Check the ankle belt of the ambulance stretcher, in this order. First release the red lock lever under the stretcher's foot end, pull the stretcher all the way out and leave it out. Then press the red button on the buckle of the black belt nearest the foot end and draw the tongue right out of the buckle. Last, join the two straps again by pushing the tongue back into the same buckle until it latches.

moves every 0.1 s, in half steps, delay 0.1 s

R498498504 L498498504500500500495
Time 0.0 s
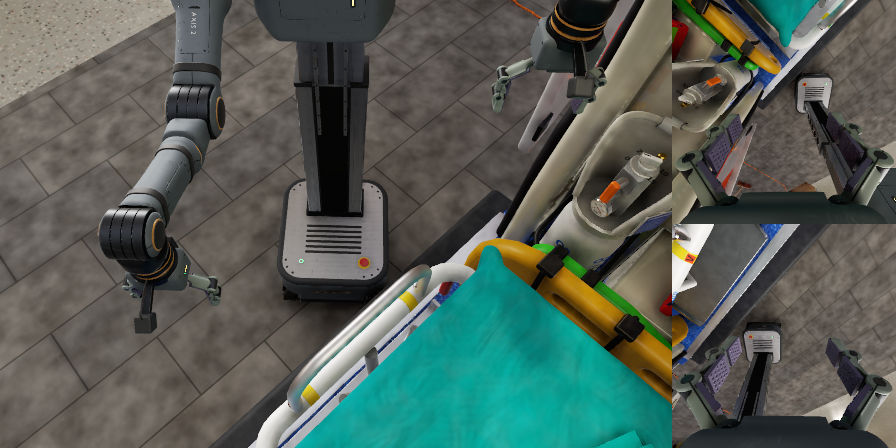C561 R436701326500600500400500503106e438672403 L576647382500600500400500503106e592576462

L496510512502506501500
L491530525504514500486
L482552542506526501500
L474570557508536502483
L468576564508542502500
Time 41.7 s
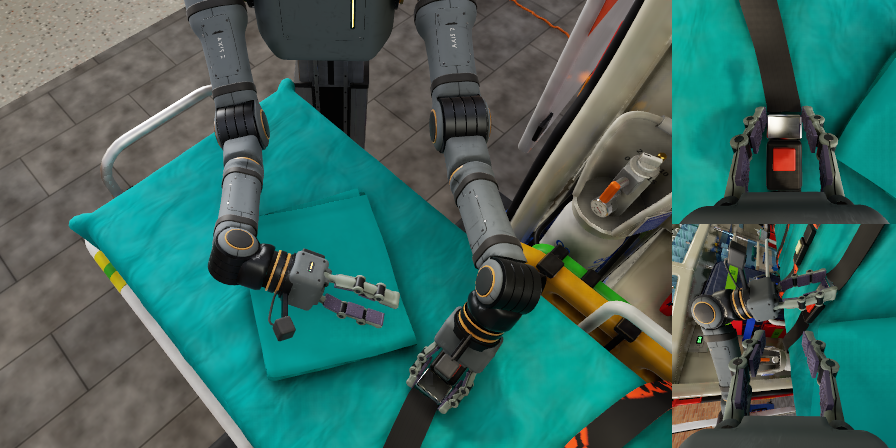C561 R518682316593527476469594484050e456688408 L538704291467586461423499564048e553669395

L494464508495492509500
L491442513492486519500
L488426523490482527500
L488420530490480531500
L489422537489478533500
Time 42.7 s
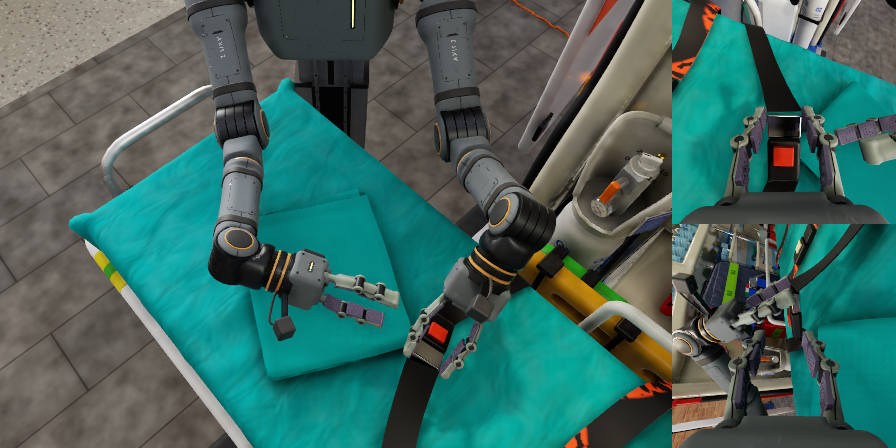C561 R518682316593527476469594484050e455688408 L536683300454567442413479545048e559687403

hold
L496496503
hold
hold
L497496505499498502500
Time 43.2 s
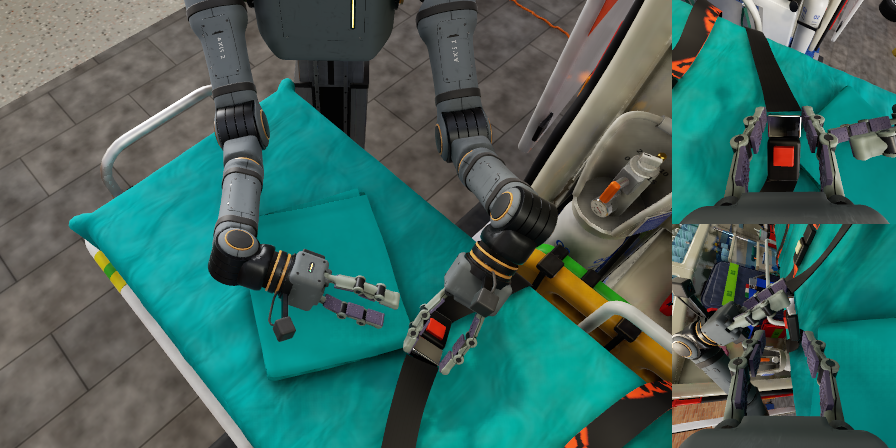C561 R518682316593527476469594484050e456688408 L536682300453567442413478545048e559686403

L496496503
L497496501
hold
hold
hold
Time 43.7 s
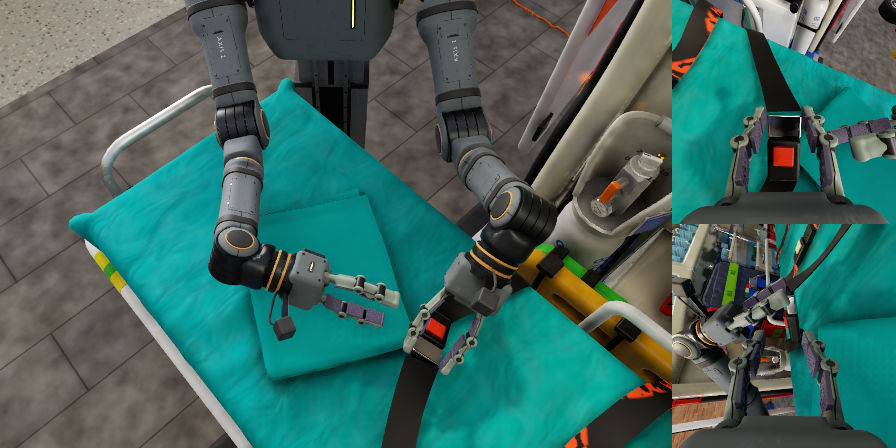C561 R518682316593527476469594484050e456688408 L536682300453566442413478545048e559687403

R520504506502496501497
R545512506504492502494
R567518506505488503500
R573520503505488503500
R567518502
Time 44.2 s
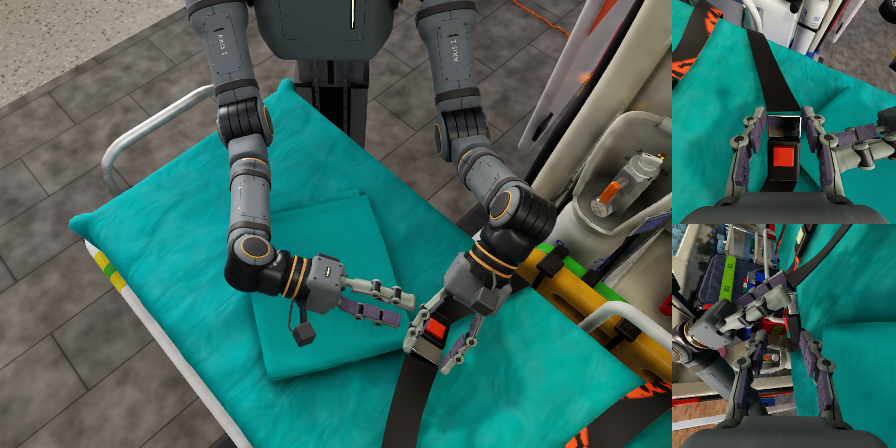C561 R529686316594529483469594485044e459682406 L536682300453566442413478545048e559687403

R562516499501494503500
R553514499499498502500
R550510500
R538504502499500497460
R516500504498500499460 L497498505502500501468
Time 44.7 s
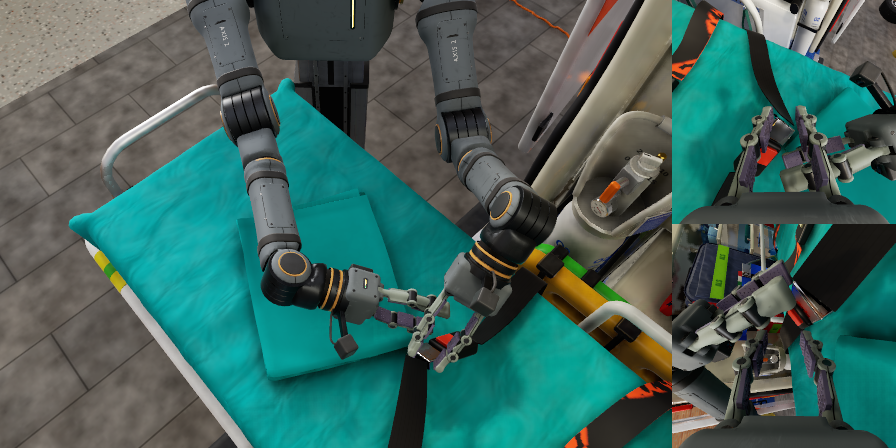C561 R539689314594530485468594485044e463672402 L535682300453566442413478545013e559687403

R500500504500500500460
R495496504500502500460
L496498503
hold
hold
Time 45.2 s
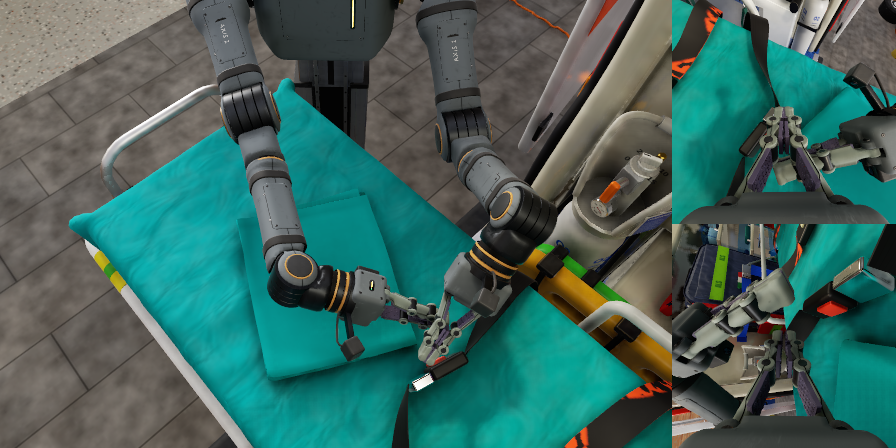C561 R539689314594530484468594485000e463671402 L535682300453567442413478545000e559686403

hold
hold
hold
hold
R474490511500500500513 L493504505503508490500
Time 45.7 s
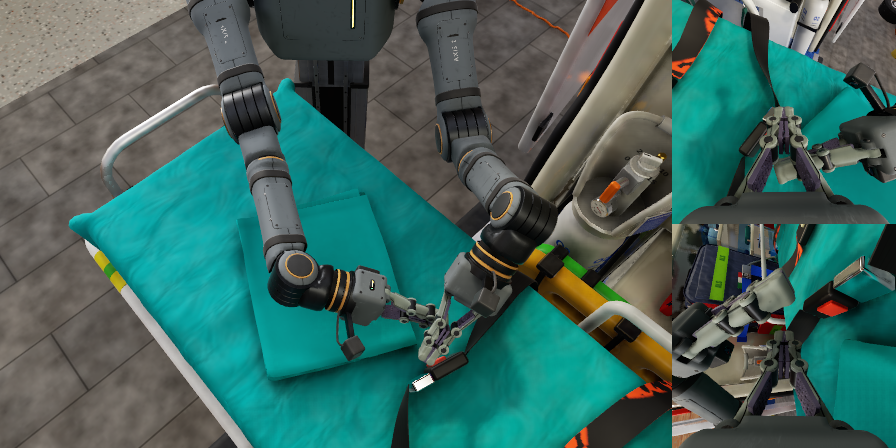C561 R540689314594530484468594485000e463671402 L535682300453567442413478545000e559686403

R449482514500500500535 L487512507505514482500
R415474515498504499500 L481518506508522472500
R395468514495508497540 L477522506510526469500
R394470511495512497530 L477522506511528467500
R412476507496512495500 L477526508511526467500
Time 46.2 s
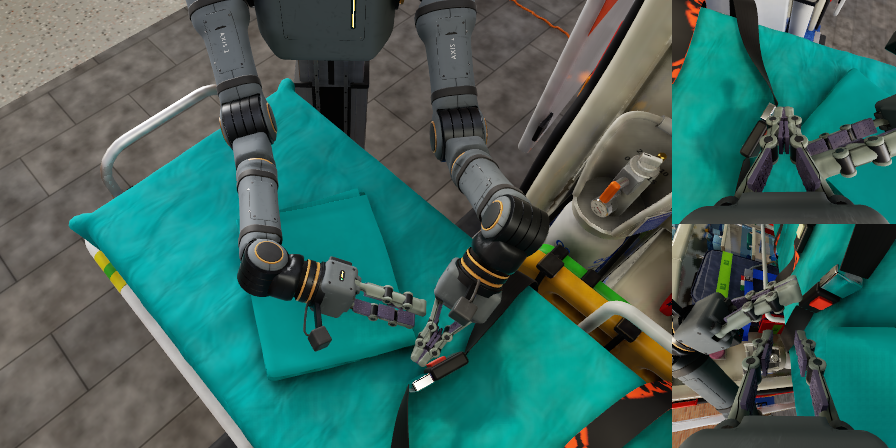C561 R524684316594529480468593485043e458685407 L532686300458577453418490557000e554681399

R447486506497508496500 L483534507510524469500
R478492504 L489546503507520474500
L500548496504512484500
L510542490
L518526483
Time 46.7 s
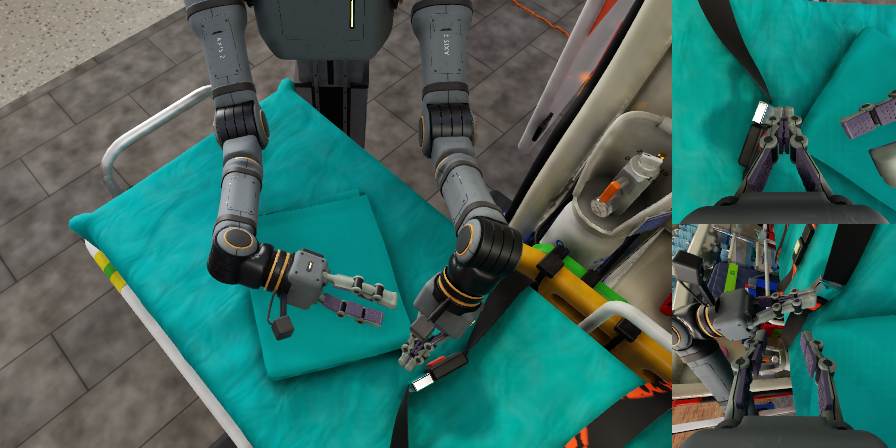C561 R517683316593527476469594485046e455689408 L530695300466586462425499567000e550677397

L522510480
L524498477
L526490477500500500513
R498498504 L527478487
L529466497498500499534
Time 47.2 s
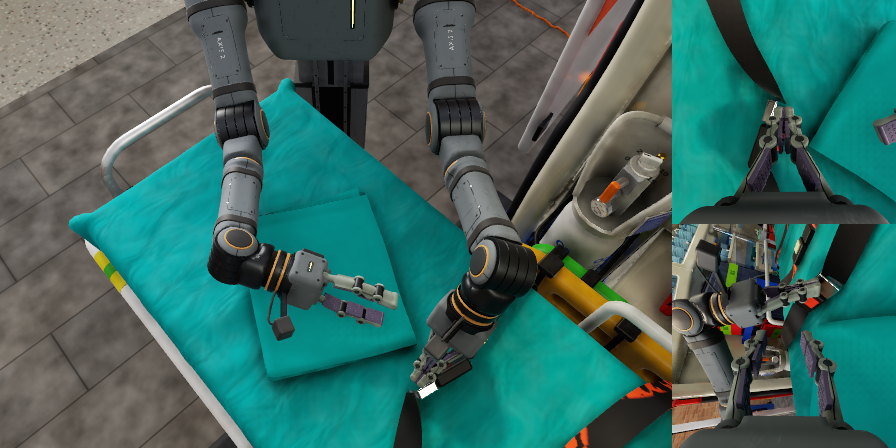C561 R517683316593527476469594485046e455689408 L536696294465586463425499567008e552669395

L526466503
L519472503498500499536
L513482500
L510488499500500500531
L510488499
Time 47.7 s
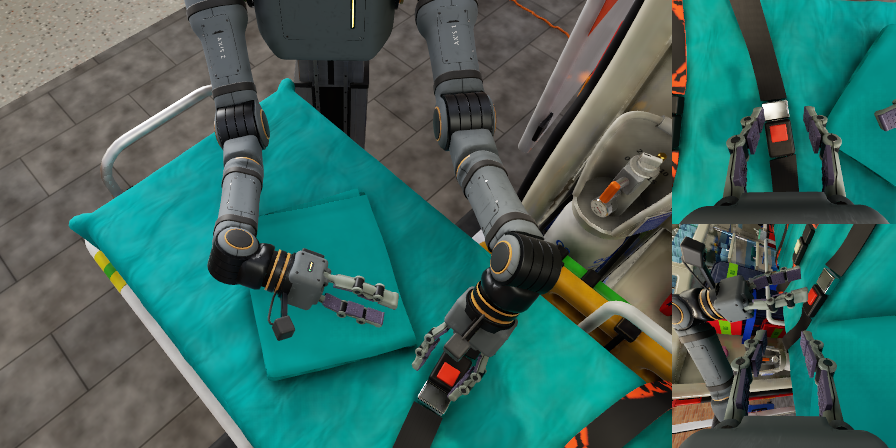C561 R517683316593527476469594485046e455688408 L540691294466586462425500567064e555665394

L509490500
hold
hold
hold
hold
hold
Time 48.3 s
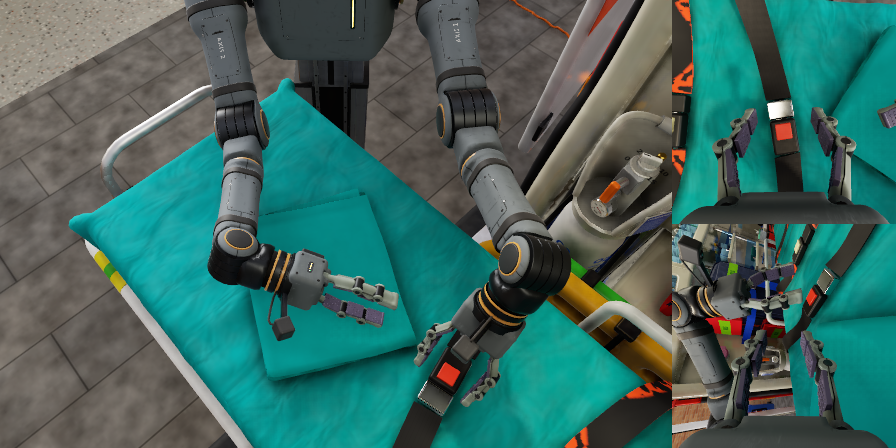C561 R517683316593527476469594485046e455688408 L542690293466586462425500567072e555664393

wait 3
L496516500500492500497
L491534491500482500496
L488550484500478500500
L487550482500478500500
L488546484
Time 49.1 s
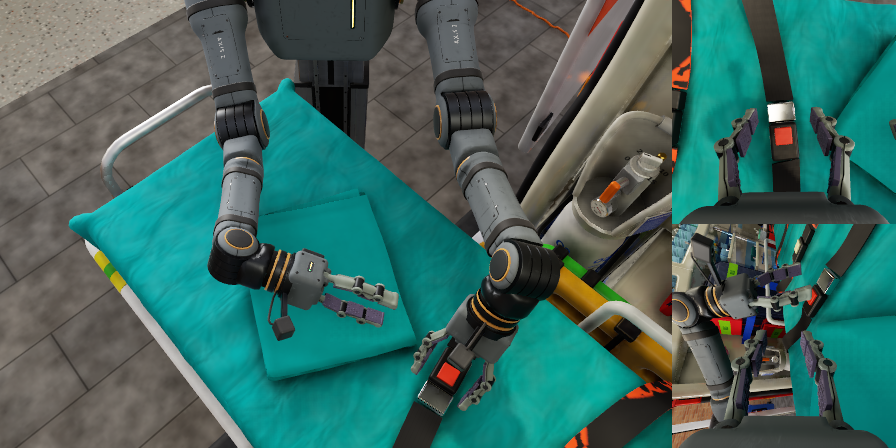C561 R517683316593527476469594485046e455688408 L541696291469586459420499560068e553666394

L488540489498492499500
L490532493498496499500
L491528495
L494516499
hold
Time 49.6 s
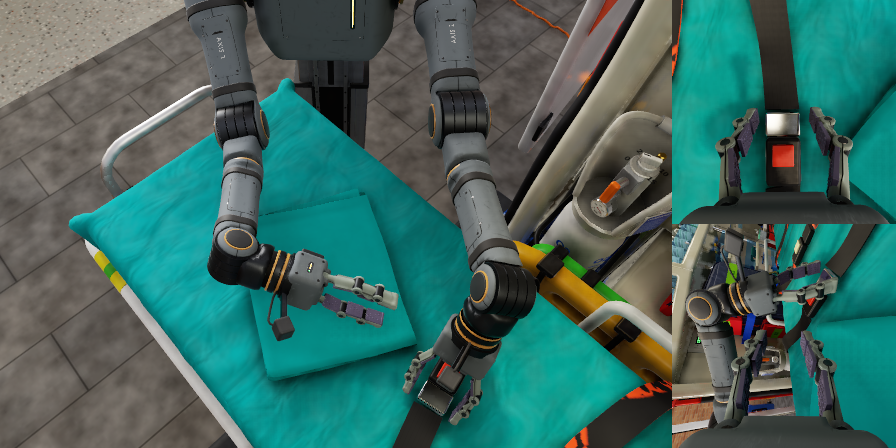C561 R517683316593527476469594485046e455688408 L539705287471586458417499555068e552663393

hold
L498498508500500500460
L498500508500500500460
L498498508500500500460
hold
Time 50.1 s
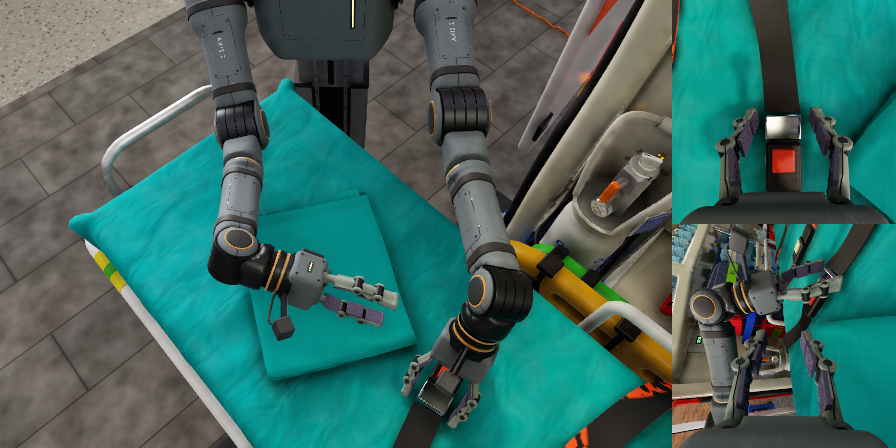C561 R517683316593527476469594485046e455688408 L538705287471586457417500555060e551662393

L499500506500500500460
L499504506500500500490
L497504505500500500460
L497504505501500498490
L497504505501500498490
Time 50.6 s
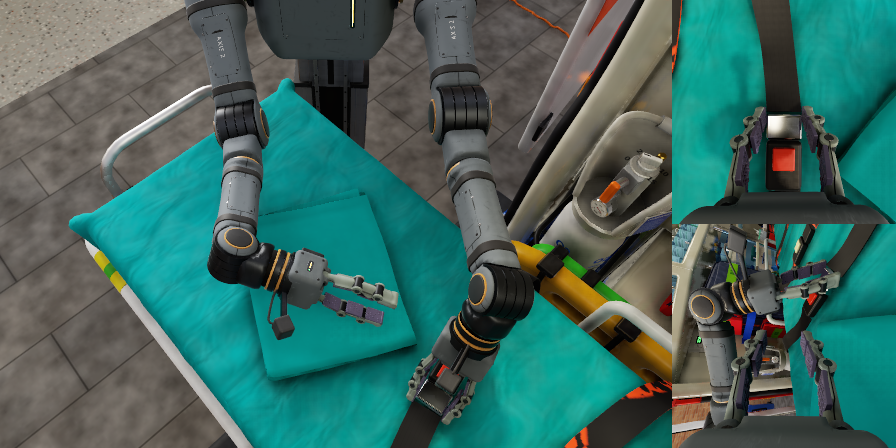C561 R517683316593527476469594485046e455688408 L539704287471586457416500555048e551662393

L497504505500500500490
L499504506500500500500
hold
hold
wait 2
L494482508496496507500
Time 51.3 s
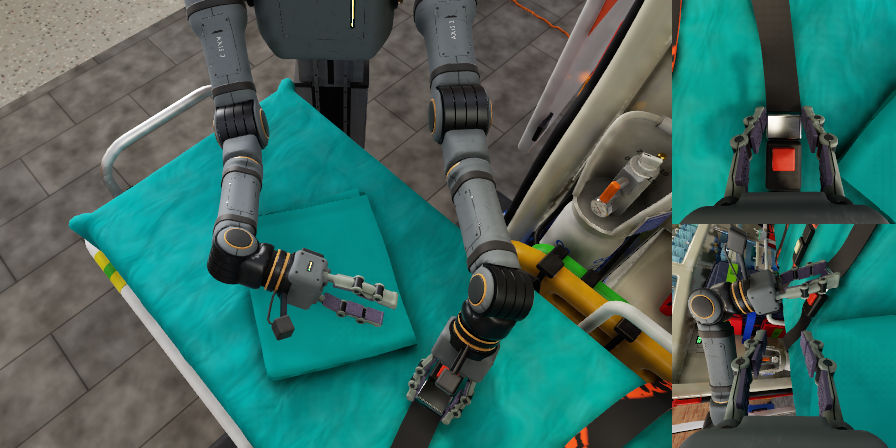C561 R517682316593527476469594485046e455688408 L539704287472586457417500555048e551662393

L491456513494494515500
L488430523489490524500
L487416536488488530500
L489416551487488532500
L488420560486488534500
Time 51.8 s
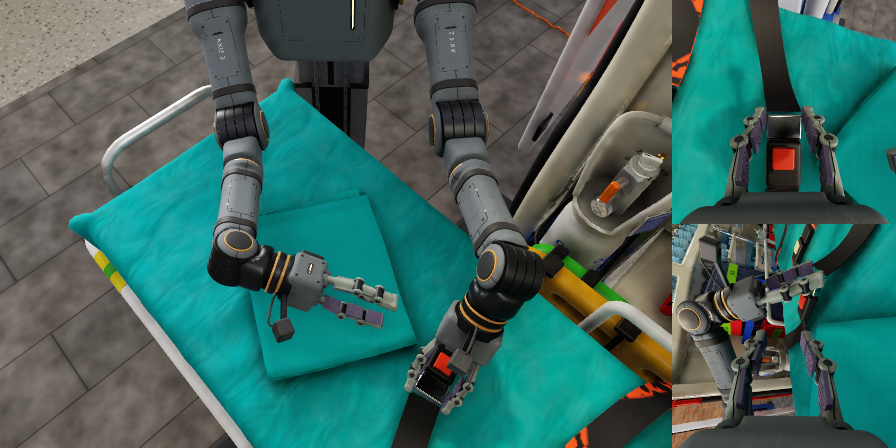C561 R517683316593527476469594485046e455689408 L536691292461576448413488548048e554676397

L491432559488490530500
L490446552490490527500
L494464533495494518500
L495482518
hold
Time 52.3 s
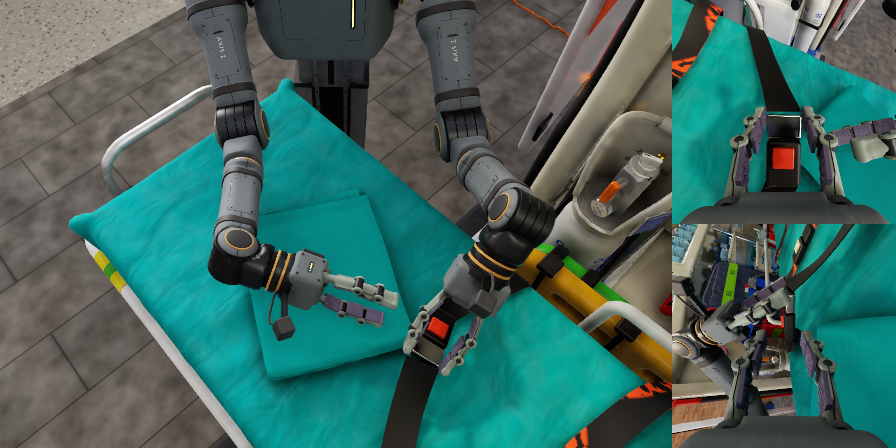C561 R517683316593527476469594485046e455688408 L536683300453567442413478545048e559687403

hold
hold
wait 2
L498494504
hold
hold
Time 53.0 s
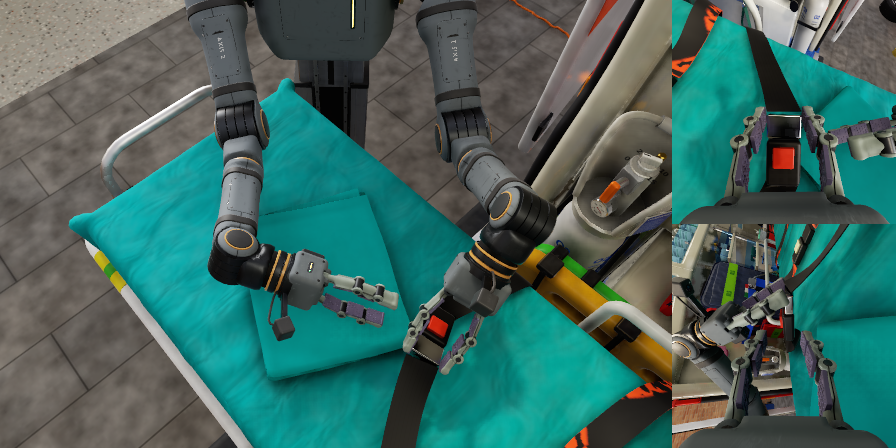C561 R517683316593527476469594485046e455688408 L535682300453567442413478545048e559686403

hold
R517506498496500500497
R538514493493498501500
R559522488490498501500
R563524488490498501500
R560520489
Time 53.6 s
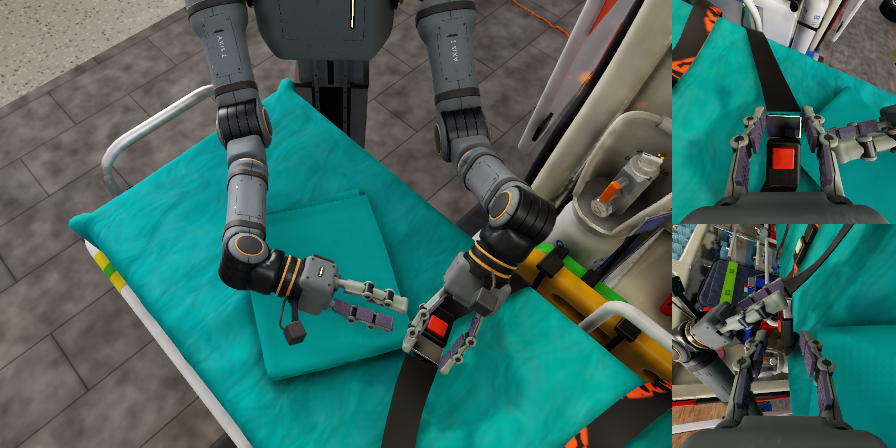C561 R524685314593527476469593481043e459685407 L535682300453567442413478545048e559686403

R555518491
R549512493
R542510493
R529504497
hold
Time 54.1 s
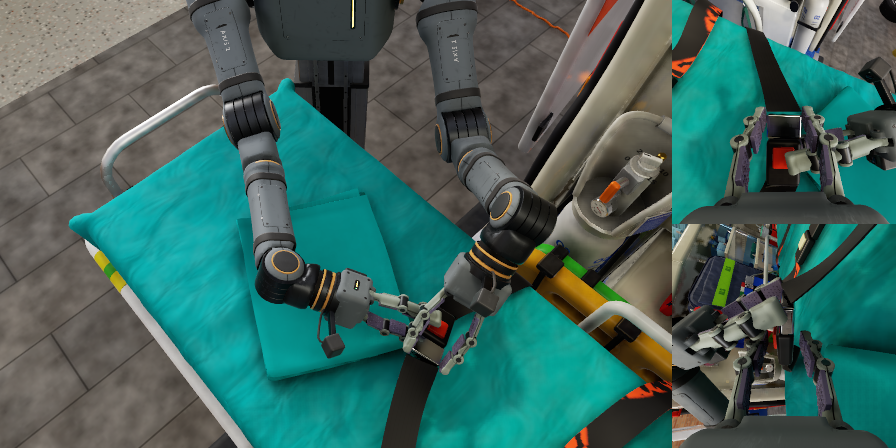C561 R536690311593526476468593479043e462677404 L535682300453567442413478545048e559686403

hold
R494498506499502502460
R494498506500502500460
R496496507500500500460
hold
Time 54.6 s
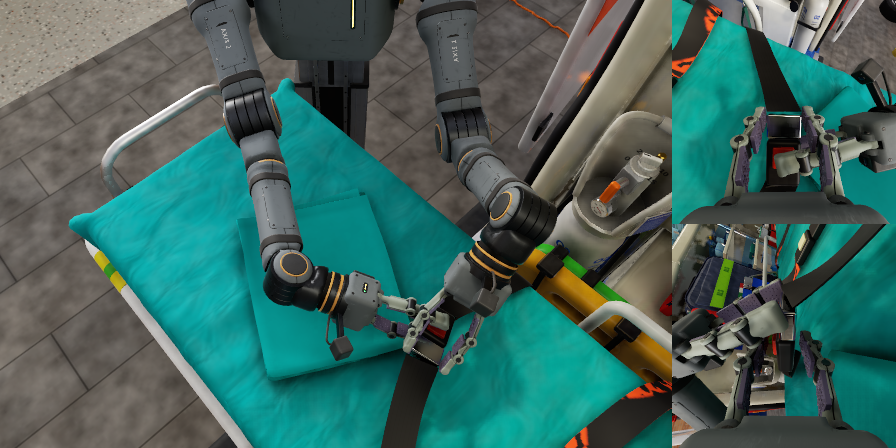C561 R537690310593527475468592479041e463677404 L535682300453567442413478545048e559686403

R497496505500500500463
hold
hold
hold
hold
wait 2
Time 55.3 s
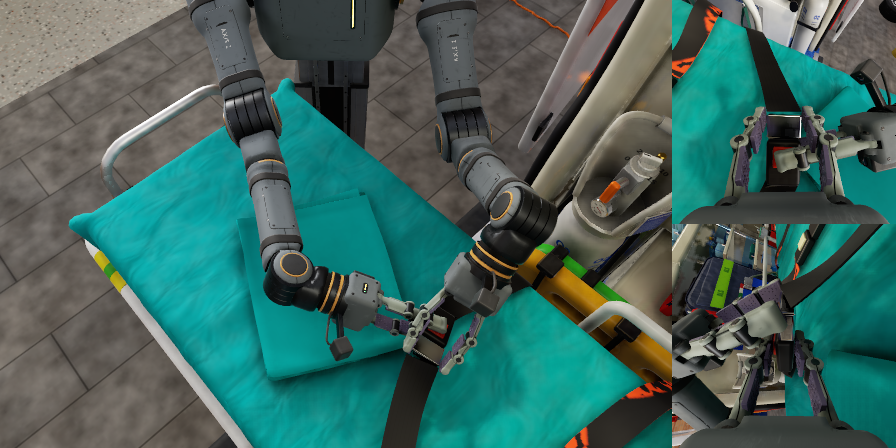C561 R537690310593527475468592479025e463677404 L535682300453567442413478545048e559686403

hold
R495494509
hold
hold
R496494507
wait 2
R496494507498500499510
R496494507498500499509
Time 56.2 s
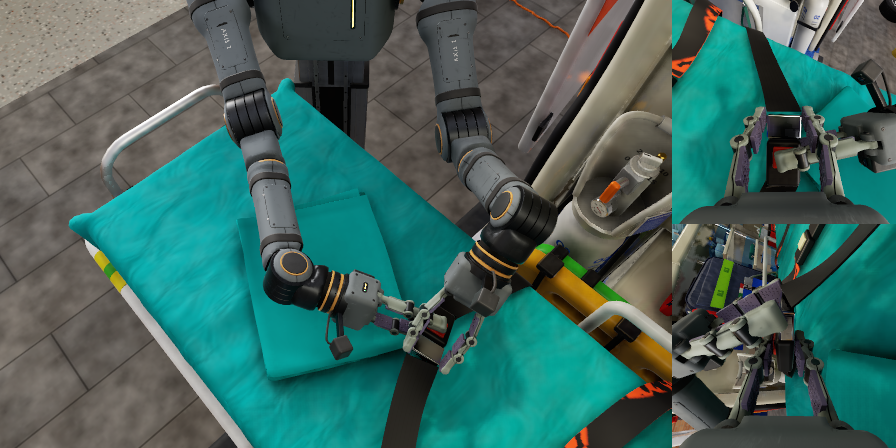C561 R537690310593527475468592479025e463677404 L535682300453567442413478545048e559686403

hold
hold
R494496503
R491494500
R489492499500500500466
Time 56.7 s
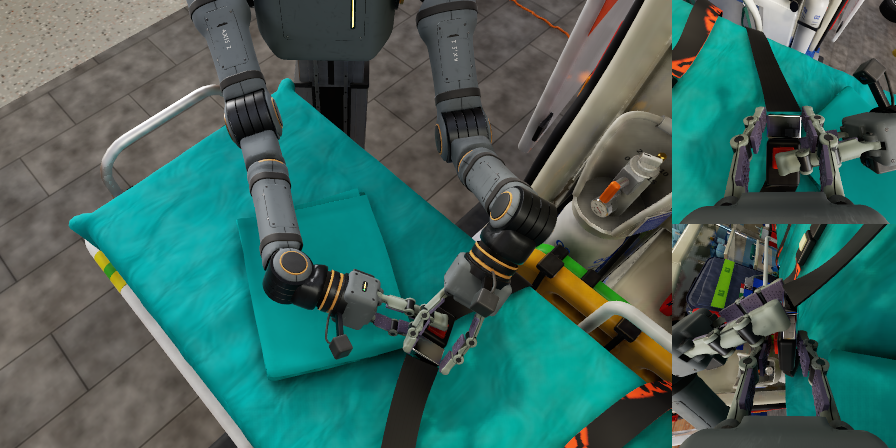C561 R536689310593526475468592479034e463677404 L535682300453567442413478545048e559686403

R491494500
hold
hold
hold
hold
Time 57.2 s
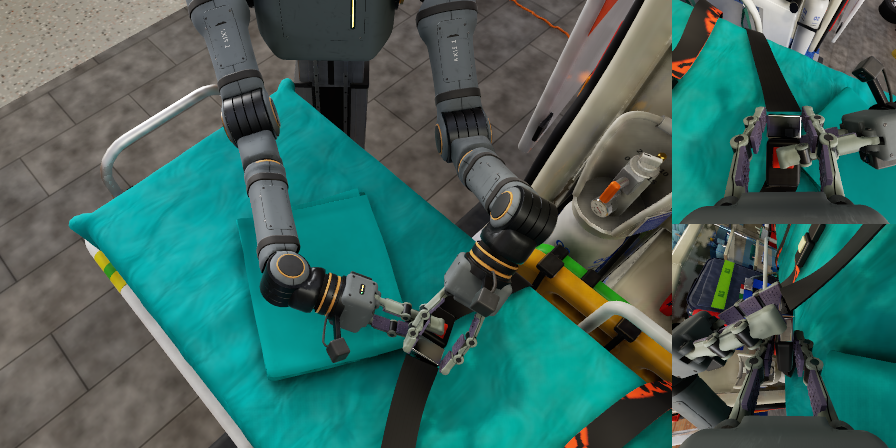C561 R536689310593527475468592479024e462676403 L535682300453567442413478545048e559686403

hold
L496498503
L496496500
L495496497
L495496497
L495496497
hold
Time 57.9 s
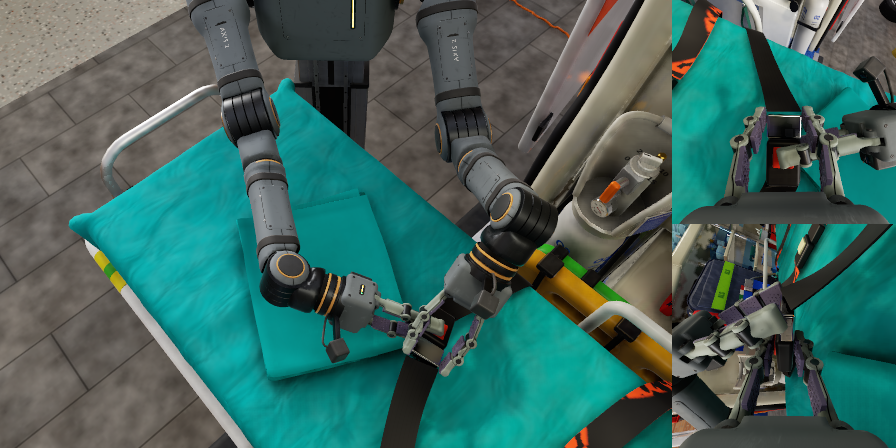C561 R536689309593527474468592480024e462676403 L535682299453567443413478545048e558685402

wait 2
R498496512 L494496499
R500498513 L493494496
R500498516 L492494494
R504500518
R503500520 L492494494
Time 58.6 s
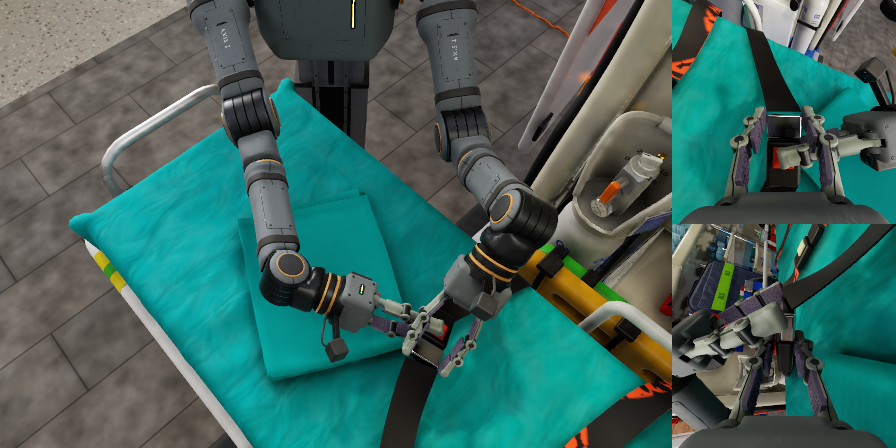C561 R535689309593527473468592480024e462677404 L535682299453568443413478545048e558684402

hold
L492492494
hold
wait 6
R501500514 L496496503
R499498511 L501500512
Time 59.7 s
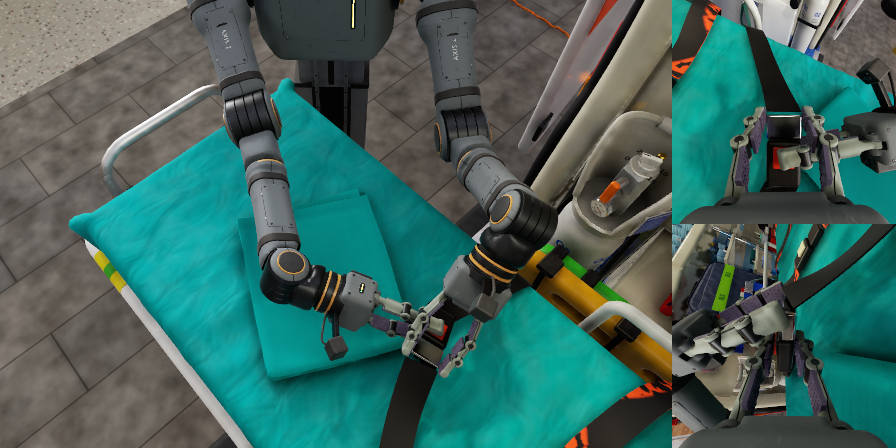C561 R535689309593526473468592480024e462678404 L535682299454568444413478544048e558684402

hold
R496496507
hold
L497498505
hold
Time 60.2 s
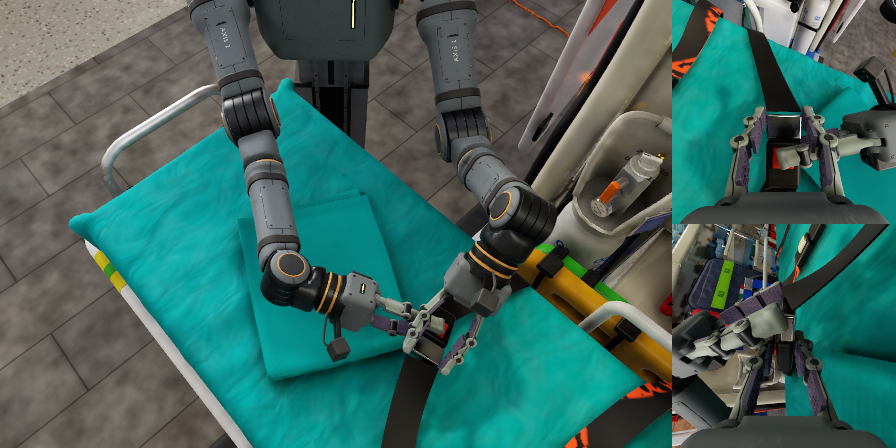C561 R536689310593527475468592479024e462676404 L535682300453567442413478544048e559686403

R495494504498500499511
hold
hold
hold
R496500507503500499500
R497500510511502497500
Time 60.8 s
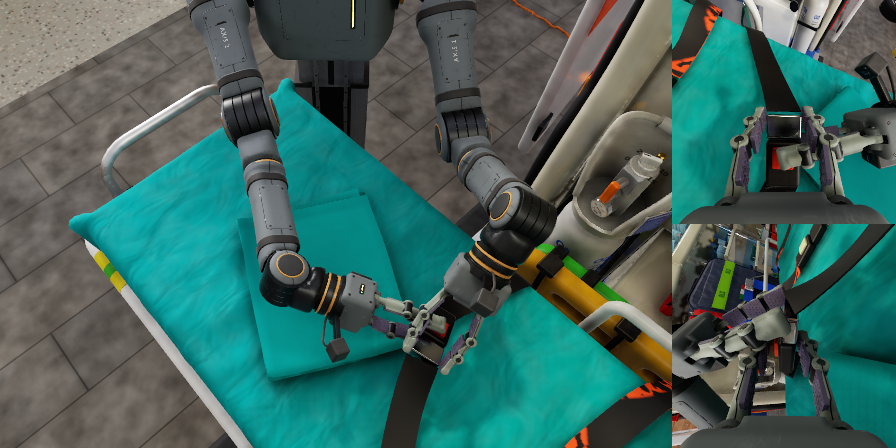C561 R536689309593526475468592479035e462676403 L535682300453567442413478545048e559686403

R499500511519504494500
R499500511525506491500
R500500509528508490500
R498500508520506493500
hold
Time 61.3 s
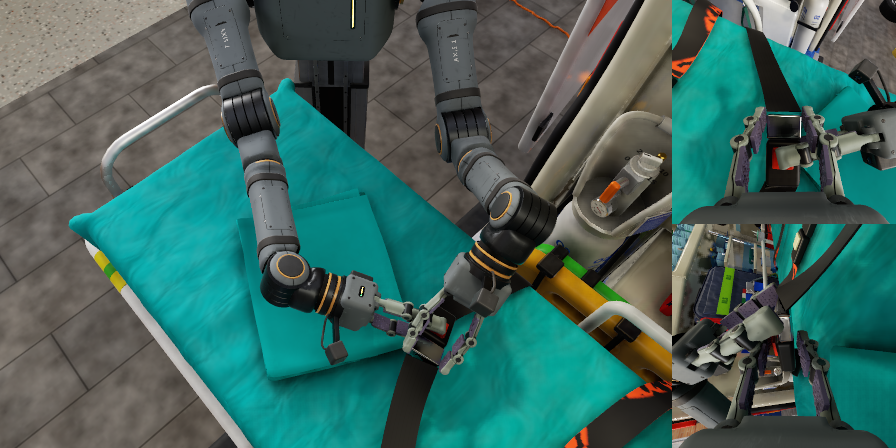C561 R536689310593526475472596494035e462676404 L535682300453567442413478545048e559686403

hold
R498496508500500500465
hold
hold
hold
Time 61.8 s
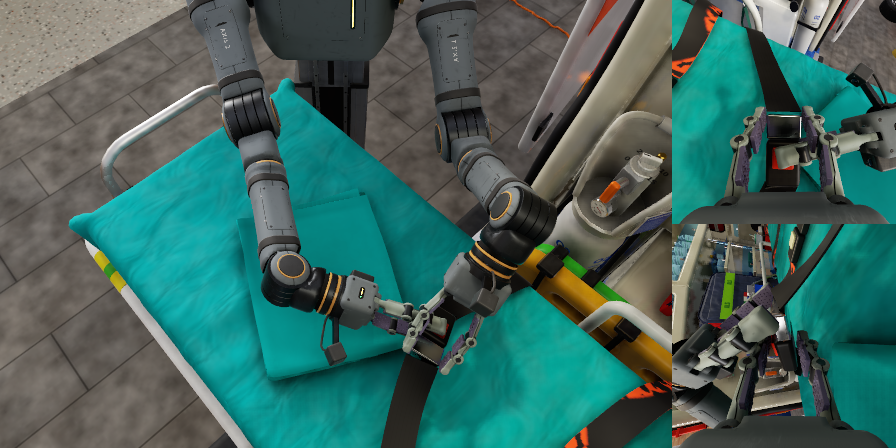C561 R536689310593526475473596497030e462677404 L535682300453567442413478545048e559686403

hold
hold
hold
hold
R498500508 L496494500
R499500511 L494492494
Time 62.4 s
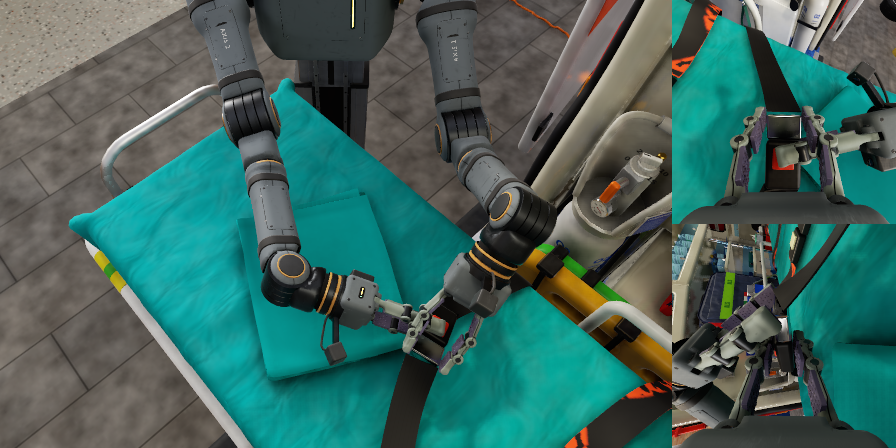C561 R536689310593525475473596496024e462677404 L535683300453567443413478545048e559686403

R500502513 L492492489
R500502516 L490490485
hold
L491488491
L493488492
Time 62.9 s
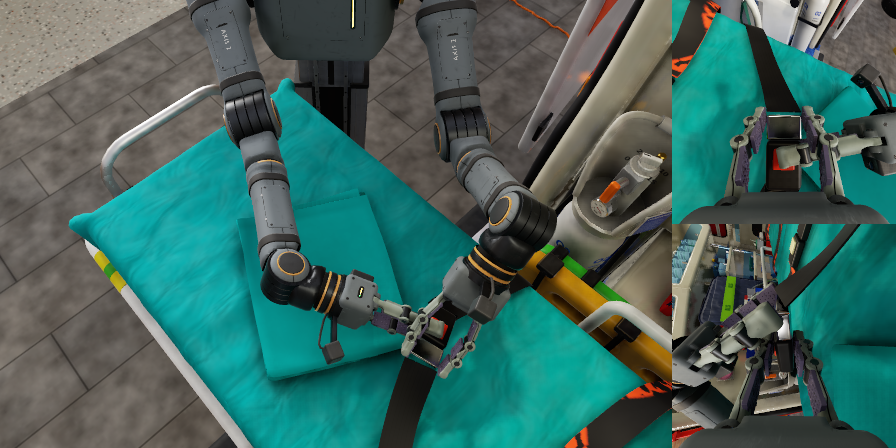C561 R536689309593525472473596496024e462679405 L535683299454569444413477544048e558684402

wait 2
L491488488
L488488484
L487486482
L487486482
hold
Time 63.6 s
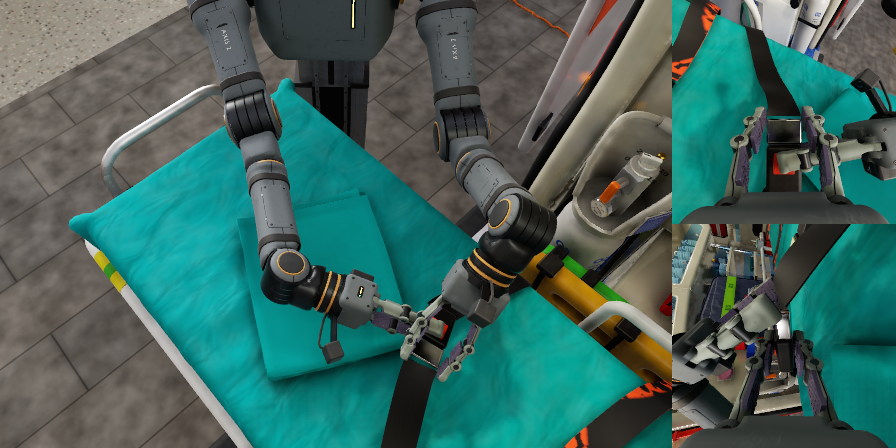C561 R535689309593525473473596496024e462679405 L534682297453569444413477544048e557682400

hold
hold
hold
R504502518 L494492499
R503502515 L496494503
R502502513 L499494506
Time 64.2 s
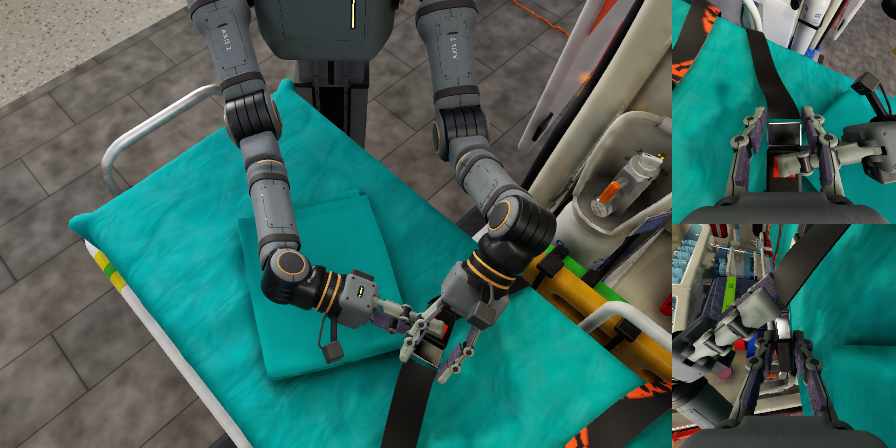C561 R536689309593525473473596496024e462678405 L534682297454568444413477544047e557683401

R500500509 L500496509495500502517
hold
hold
hold
hold
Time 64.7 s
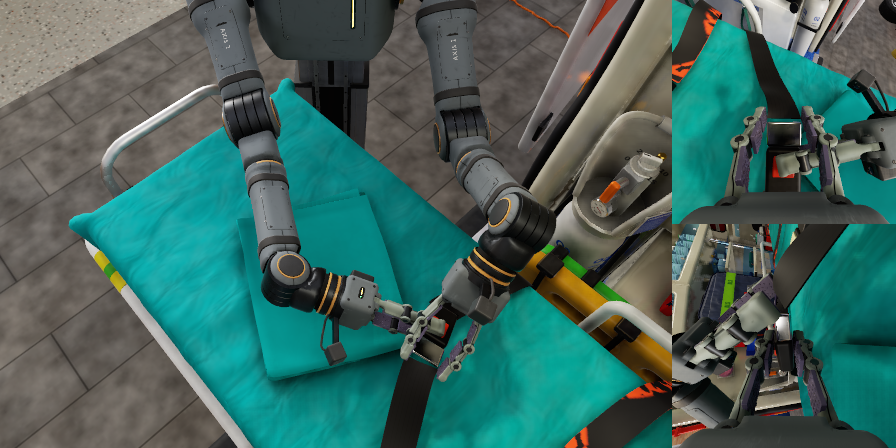C561 R536689310594525475473596496024e462677404 L534682297453567442413477545047e558684402

R496498507
hold
hold
hold
hold
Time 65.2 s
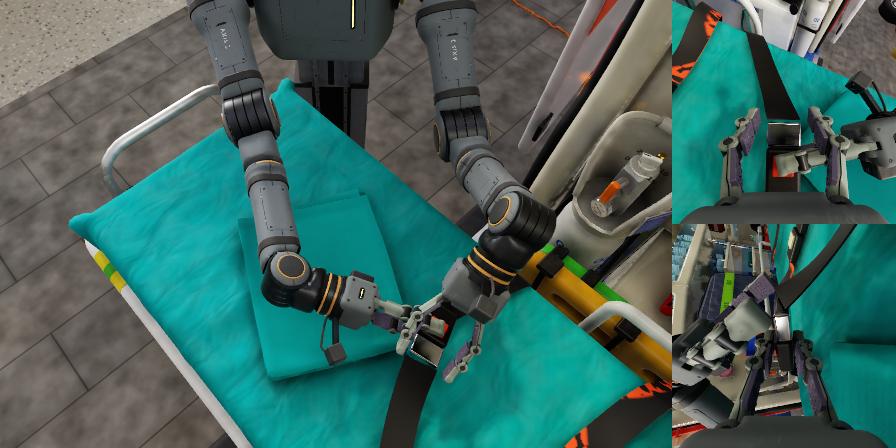C561 R536690310593526475473596497024e462677404 L534682298453567442413478545064e558684402

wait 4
L497498505501500498500
L497502505510502494500
L496506507518504487500
L496508507526506485500
L495510509528508481500
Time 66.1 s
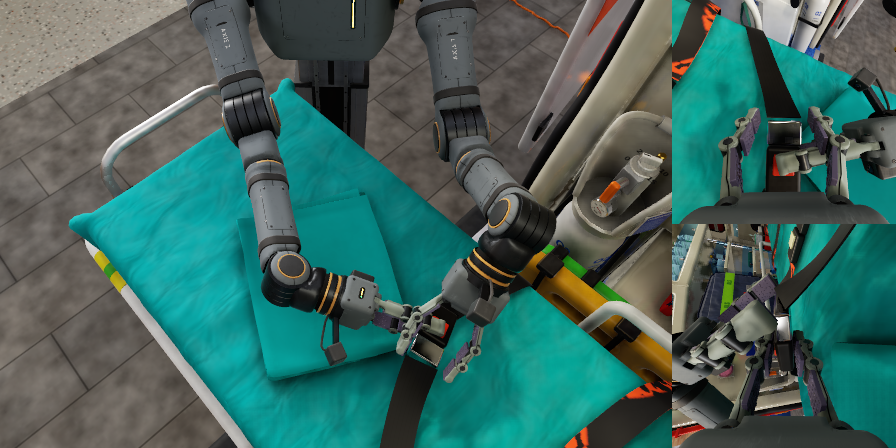C561 R536690310593526475473596497024e462677404 L534683298455572447413478545064e556680399

L495510509530508482500
L495510509527508483500
hold
L496500507508502493500
hold
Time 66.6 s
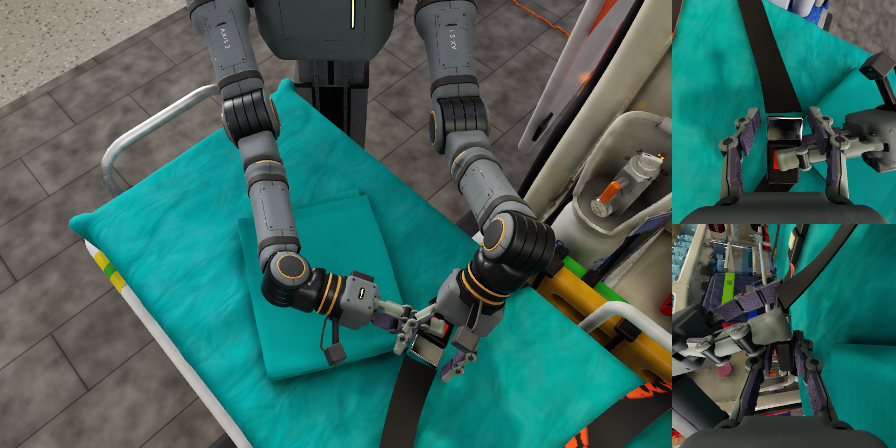C561 R536690310593526475473596497024e462677404 L534685298461585464413480545064e553669395

hold
hold
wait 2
L497498505500500500460
L497498505500500500460
L497498505500500500460
